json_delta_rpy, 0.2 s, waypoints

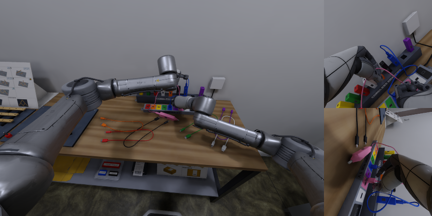R 708 -63 71, 75 -7 -66, 17 98 8, 12, tips 15 31 134, 17 71 135, 7 47 78, -11 44 71. L 763 -31 166, 17 -4 -98, -95 26 -17, 0, tips 19 -46 122, 20 -56 124, 7 -48 68, -11 -47 60. Base. Head 4 42. Camera 140 5 557, 74 6 -68, 7 -100 0

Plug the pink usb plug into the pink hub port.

{"right": {"position": {"x": -0.5, "y": 2.4, "z": -2.0}, "rotation": {"roll": -3.1, "pitch": -4.2, "yaw": -0.9}, "grip": 0.12, "thumb": {"thumb_x": 0.2, "thumb_y": 0.0, "thumb_z": 0.0}, "index": {"index_x": -0.2, "index_y": -0.1, "index_z": -0.1}, "middle": {"middle_x": 0.5, "middle_y": 0.1, "middle_z": 1.4}, "ring": {"ring_x": 0.0, "ring_y": -0.1, "ring_z": -0.2}}, "left": {"position": {"x": 0.2, "y": 0.2, "z": 0.1}, "thumb": {"thumb_x": 1.8, "thumb_y": -16.2, "thumb_z": -7.6}, "index": {"index_x": 3.9, "index_y": 16.7, "index_z": -10.7}, "middle": {"middle_x": -0.1, "middle_y": 0.0, "middle_z": 0.6}, "ring": {"ring_x": 0.0, "ring_y": 0.0, "ring_z": -0.1}}, "head": {"pan": -0.1, "tilt": 0.0}}
